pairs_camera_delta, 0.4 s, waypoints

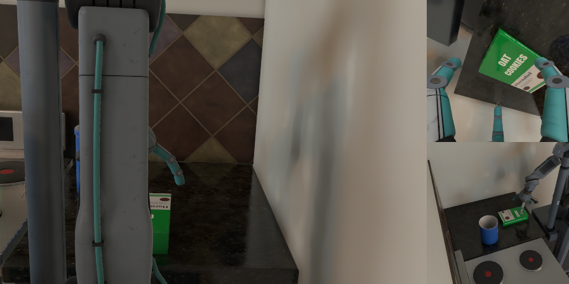R -131 99 924, 16 91 38, -7 -38 92, 139, tips 0 -77 146, 67 39 147, -67 39 147. Camera 448, 5 -96 -26

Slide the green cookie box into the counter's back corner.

position x=-25 y=+21 z=+21 rotation rx=+2.1 ry=+0.7 rz=-2.3 grip=+1 thumb thumb_x=+0 thumb_y=-1 thumb_z=+1 index index_x=+0 index_y=+0 index_z=+0 middle middle_x=+0 middle_y=+0 middle_z=+0
